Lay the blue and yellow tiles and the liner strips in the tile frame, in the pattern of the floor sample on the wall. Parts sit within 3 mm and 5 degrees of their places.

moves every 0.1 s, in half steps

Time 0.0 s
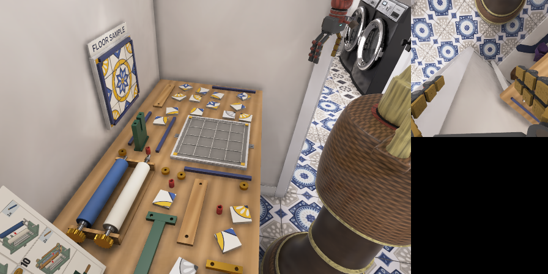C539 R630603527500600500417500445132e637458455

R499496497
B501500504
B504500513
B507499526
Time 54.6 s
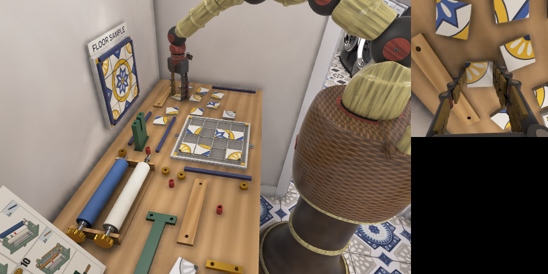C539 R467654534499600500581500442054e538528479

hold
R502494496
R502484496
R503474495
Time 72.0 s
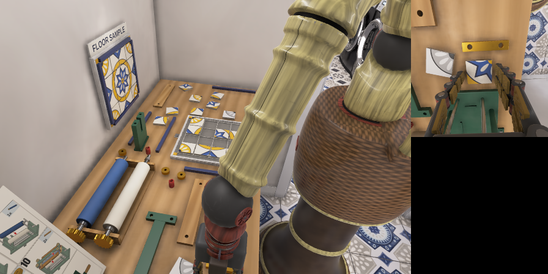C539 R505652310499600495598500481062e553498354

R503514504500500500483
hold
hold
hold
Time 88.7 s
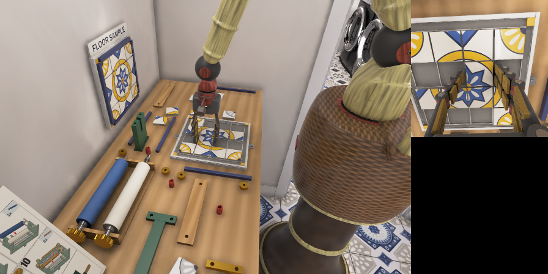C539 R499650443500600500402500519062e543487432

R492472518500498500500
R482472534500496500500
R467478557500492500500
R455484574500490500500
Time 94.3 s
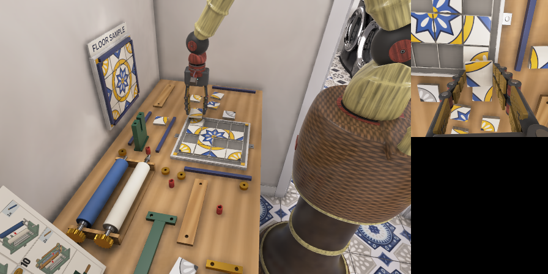C539 R492644479499600501401499511054e547489452

R578504450498514499500
R556510464499510497500
R533512480499506497500
R513508491
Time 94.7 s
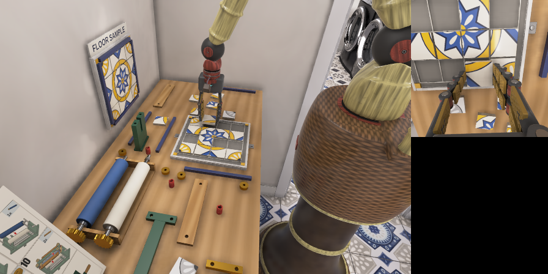C539 R504646472500600500402500519054e550486449

R505502498
hold
hold
hold
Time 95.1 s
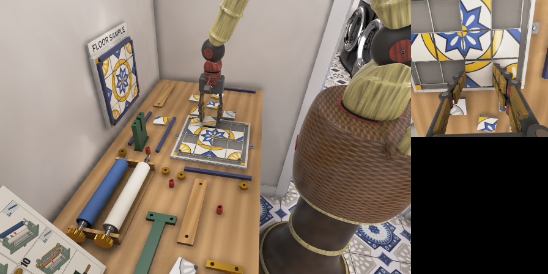C539 R504647471500600500402500519054e550486449

hold
hold
hold
hold
R504508502
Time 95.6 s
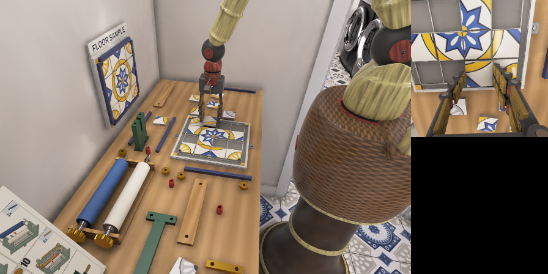C539 R504647471500600500402500519054e550486449

R505516503
R504516500
R502508501501500503510
R503502499500500500508
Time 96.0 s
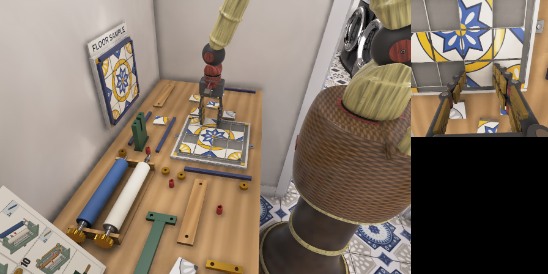C539 R505650472500600500402500519054e549488450

R504498500500500500500
R502498501
hold
hold
hold
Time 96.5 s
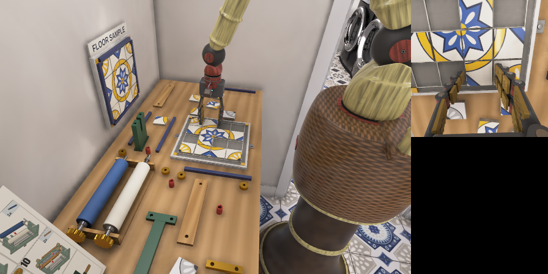C539 R505650472500600500402500519062e549488450

hold
R503488499
R501480503500500500504
R492476516
R485478533500498500500
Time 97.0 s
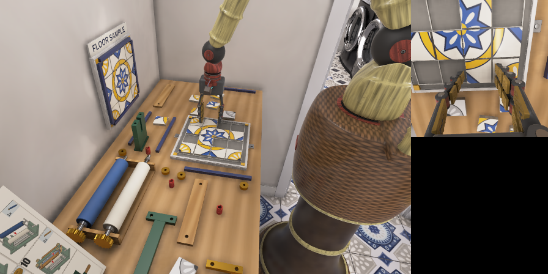C539 R504648473500600500402500519063e550487450

R475484554
R468490569
R462496577
R462502577500498500500
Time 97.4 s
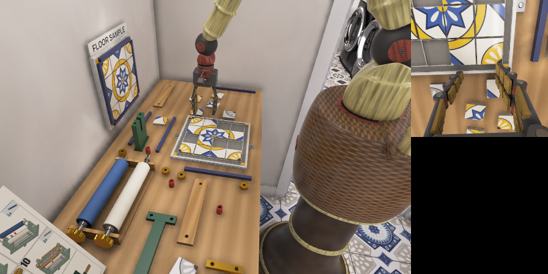C539 R498646484500600500402500518066e549490456

R465508570
R471512562
R481514540
R493514521
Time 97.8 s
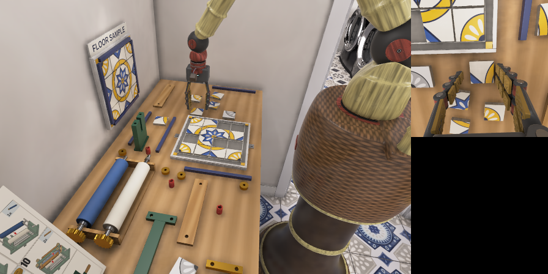C539 R491648498501600499401501517066e546498463

R497508505
hold
hold
hold
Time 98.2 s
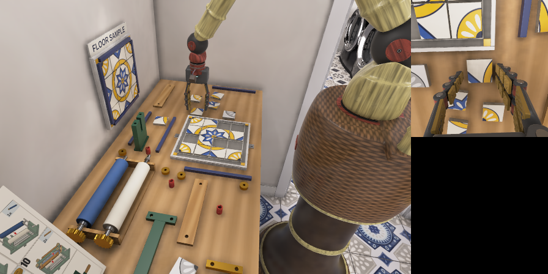C539 R490650500500600500401500517066e545499464

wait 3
R501496498
hold
hold
R501506498
R499514497
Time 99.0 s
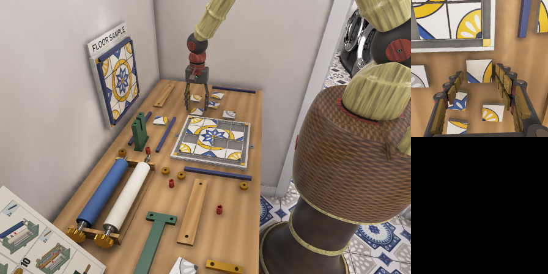C539 R490651500500600500401500517066e545499464

R502516496
R501512498
hold
hold
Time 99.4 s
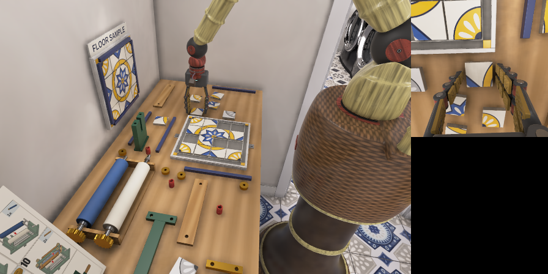C539 R490654499500600500401500517066e544502464

hold
R503498499500502500479
hold
Re490502507
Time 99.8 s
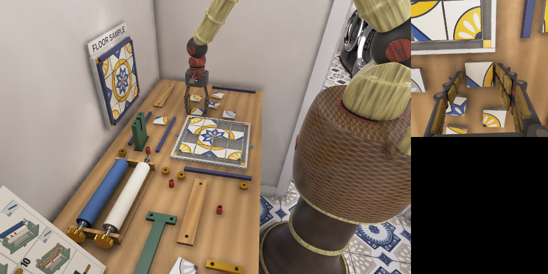C539 R490654500500600500402500518066e544502464

hold
R501496498
hold
hold
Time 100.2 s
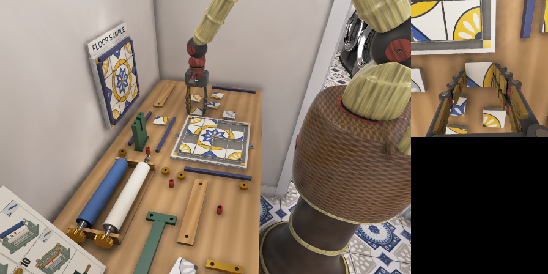C539 R490654499500600500402500518055e543502465

hold
hold
hold
R503490499
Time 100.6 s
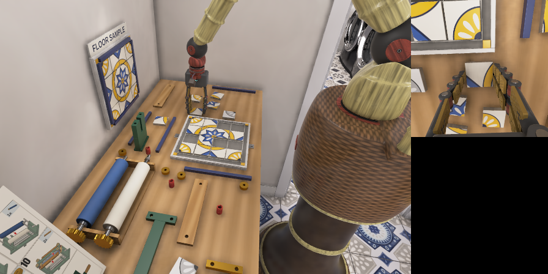C539 R490654499500600500402500518054e543502465

R503480499
R506468492
R514458480
R526454459
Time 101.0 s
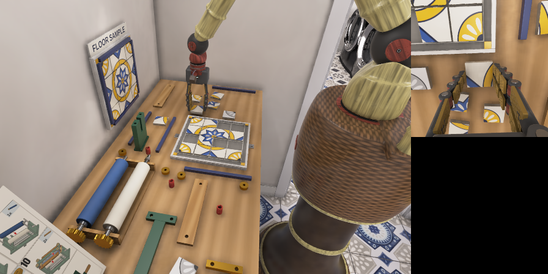C539 R491649498500600500402500518054e546497463

R539458435
R553468414500500500500
R557476405
R557482405
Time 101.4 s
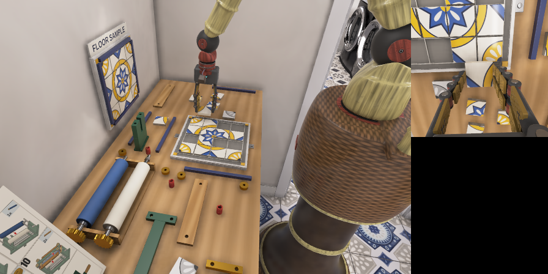C539 R500642482499600501402499518054e551485453

R559490406
R559494406
R559496406
R559500406
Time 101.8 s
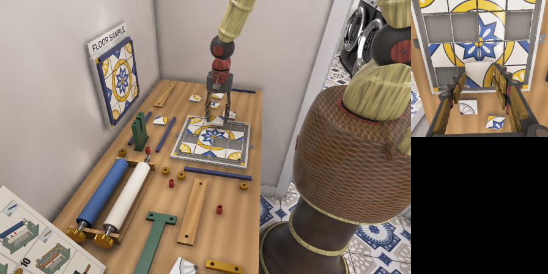C539 R512641462499600501402499518054e555478443

R561504407498502499500
R557508412
R551512420e491500463
R540516437
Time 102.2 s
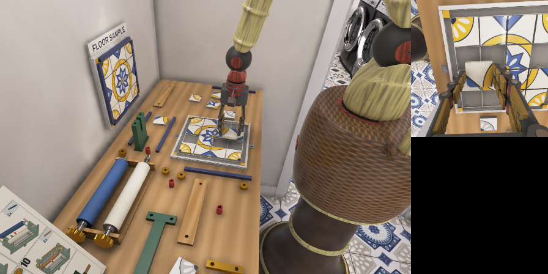C539 R523643445499600501402499519054e556476433

R527518462
R517516482
hold
hold
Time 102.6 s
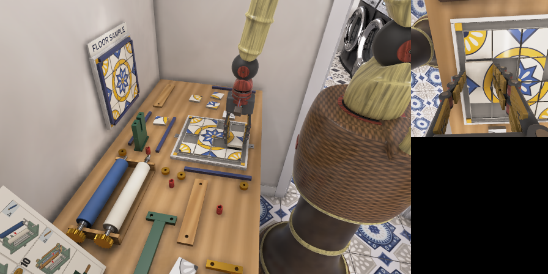C539 R528647437500600500402500519054e555477431

hold
hold
hold
hold
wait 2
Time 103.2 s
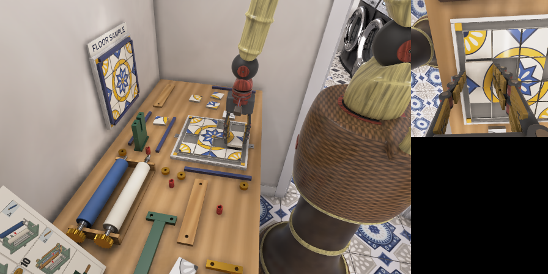C539 R527647437500600500402500519054e555477431

R504510502
R504520502
R504522502
R502514501500500500510
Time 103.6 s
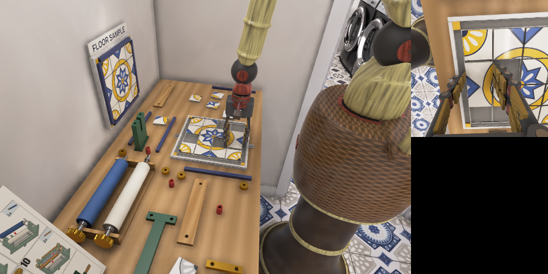C539 R527651438500600500402500519054e552480431

R504506500500500500508
hold
R502498501
hold
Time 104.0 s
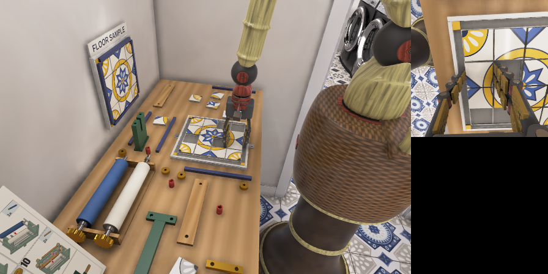C539 R528652437500600500402500519058e551481431

hold
hold
hold
R504488502
R503478504500500500504
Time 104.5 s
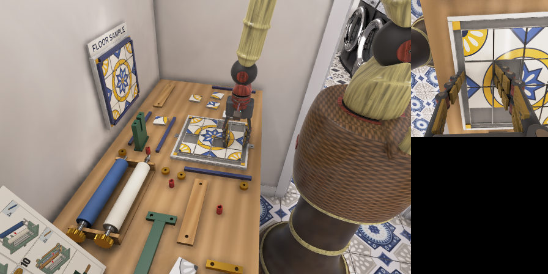C539 R528651438500600500402500519062e552481431

R495470520
R485470542
R471474571
R462480591500502500500
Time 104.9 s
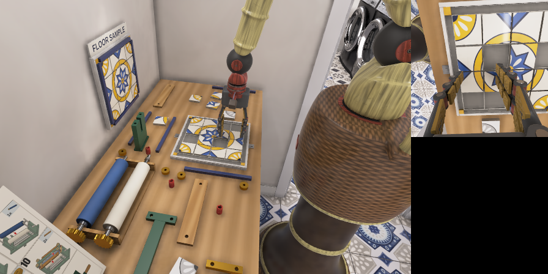C539 R523645448500600500402500519066e555477436

R459486602
R457488606500502500500
R457490606502502501500
R458492604502502501500
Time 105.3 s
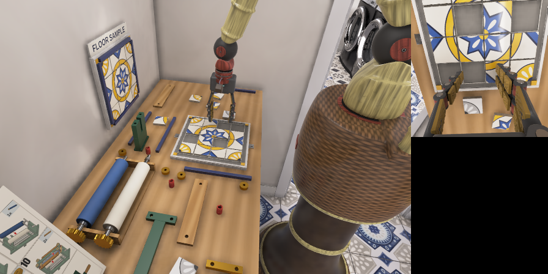C539 R514644470500600499402500521066e555480448

R458494604502502501500
R457496606502502501500
R457498606502502501500
R458502604502502501500
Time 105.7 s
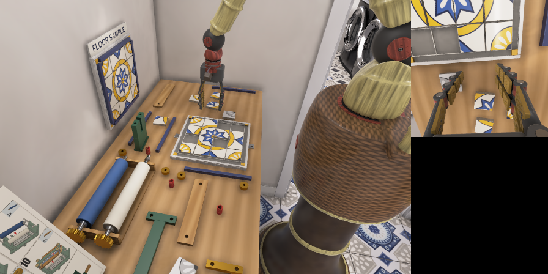C539 R504643493500600499402501522066e553486459

R456502603
R456504603502502501500
R458506604
R459508602502502501500
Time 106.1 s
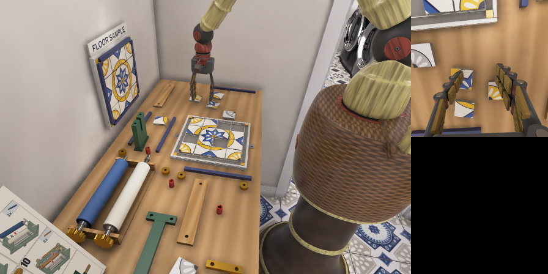C539 R495645515501600499403501523066e550496470

R461512594
R465516579504502502500
R477518553
R487516527
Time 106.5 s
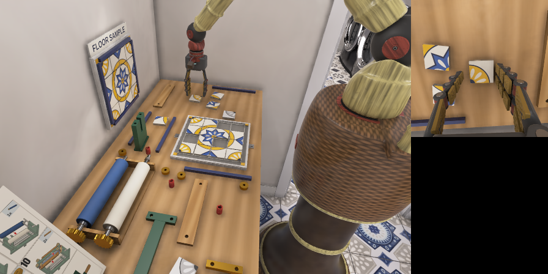C539 R488649530501600499403501524066e547508479

R496508509
hold
hold
hold
